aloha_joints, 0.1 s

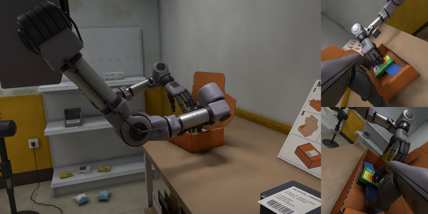R joints 30 1 67 -134 87 98, 561 -54 52, 9 15 -98, 13 98 16, 60, tips 15 10 124, 24 84 125, 5 85 125, -14 85 122, -36 85 110. L joints 34 7 73 -129 92 95, 581 108 115, 22 -12 -97, -5 99 -14, 96, tips 15 12 123, 26 -105 124, 5 -106 125, -16 -106 122, -39 -100 104. Torso joints 482. Base. Camera 7 -941 387, 40 89 -21, 91 -42 -5
[0.594, 0.127, 1.273, -2.252, 1.610, 1.659, 1.00, 0.015, 0.012, 0.123, 0.026, -0.105, 0.124, 0.005, -0.106, 0.125, -0.016, -0.106, 0.122, -0.039, -0.100, 0.104, 0.528, 0.018, 1.176, -2.332, 1.521, 1.709, 0.62, 0.015, 0.010, 0.124, 0.024, 0.084, 0.125, 0.005, 0.085, 0.125, -0.014, 0.085, 0.122, -0.036, 0.085, 0.110, 0.482, 0.000, 0.000, 0.000]

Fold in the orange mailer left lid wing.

[0.587, 0.129, 1.286, -2.251, 1.612, 1.665, 1.00, 0.015, 0.012, 0.124, 0.026, -0.105, 0.125, 0.005, -0.106, 0.125, -0.016, -0.107, 0.122, -0.040, -0.104, 0.102, 0.520, 0.014, 1.178, -2.359, 1.520, 1.708, 0.61, 0.015, 0.010, 0.124, 0.024, 0.080, 0.126, 0.005, 0.085, 0.125, -0.015, 0.085, 0.122, -0.036, 0.085, 0.110, 0.481, 0.000, 0.000, 0.000]
